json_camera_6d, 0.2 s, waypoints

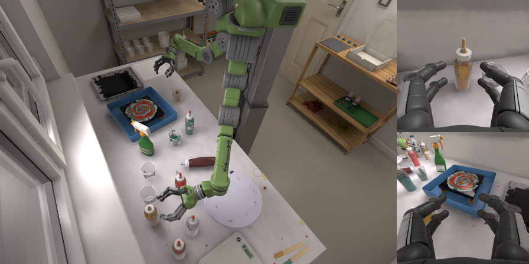R -237 -387 1426, -39 89 -22, -91 -34 22, 60, tips 18 -38 147, 18 38 147, -18 38 147, -18 -38 147. L -146 311 907, -92 40 6, -29 -75 60, 63, tips 18 40 147, 18 -40 146, -18 -39 146, -18 39 147. Base. Camera 1030, 5 -63 -77
{"right": {"position": [-0.237, -0.387, 1.426], "rotation": [-0.125, -0.287, -0.950, -0.912, -0.344, 0.224], "gripper": 0.060, "thumb": [0.018, -0.038, 0.147], "index": [0.018, 0.038, 0.147], "middle": [-0.018, 0.038, 0.147], "ring": [-0.018, -0.038, 0.147]}, "left": {"position": [-0.146, 0.311, 0.907], "rotation": [-0.279, -0.530, -0.801, -0.288, -0.749, 0.597], "gripper": 0.063, "thumb": [0.018, 0.040, 0.147], "index": [0.018, -0.040, 0.146], "middle": [-0.018, -0.039, 0.146], "ring": [-0.018, 0.039, 0.147]}, "base": [0.000, 0.000, 0.000]}

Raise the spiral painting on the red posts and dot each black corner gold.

{"right": {"position": [-0.237, -0.387, 1.426], "rotation": [-0.125, -0.281, -0.952, -0.912, -0.345, 0.221], "gripper": 0.060, "thumb": [0.018, -0.038, 0.147], "index": [0.018, 0.037, 0.147], "middle": [-0.018, 0.038, 0.147], "ring": [-0.018, -0.038, 0.147]}, "left": {"position": [-0.147, 0.324, 0.922], "rotation": [-0.280, -0.528, -0.802, -0.297, -0.746, 0.595], "gripper": 0.064, "thumb": [0.018, 0.040, 0.147], "index": [0.018, -0.040, 0.146], "middle": [-0.018, -0.040, 0.146], "ring": [-0.018, 0.040, 0.147]}, "base": [0.000, 0.000, -0.001]}
